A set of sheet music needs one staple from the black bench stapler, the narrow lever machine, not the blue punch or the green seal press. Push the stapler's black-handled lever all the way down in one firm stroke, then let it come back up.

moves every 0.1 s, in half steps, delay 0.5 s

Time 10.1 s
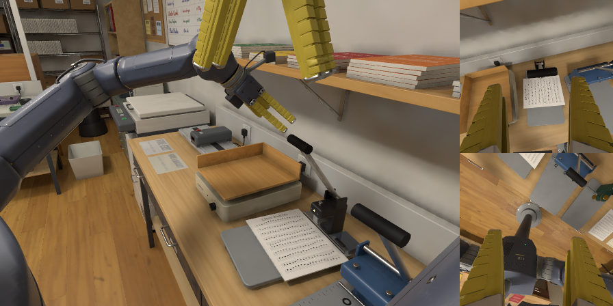C524 R512511330500600500580500441110e564485270 L534553426569568525534500406110e411533431

hold
hold
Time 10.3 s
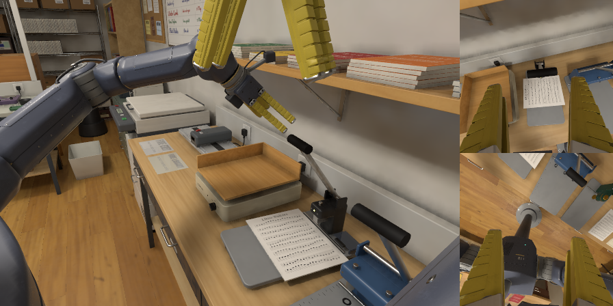C524 R512511330500600500580500441110e564485270 L534553426569568525534500406110e411533431

hold
hold
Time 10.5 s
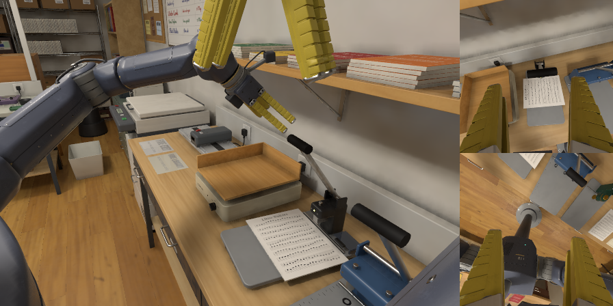C524 R512511330500600500580500441110e564485270 L534553426569568525534500406110e411533431

done
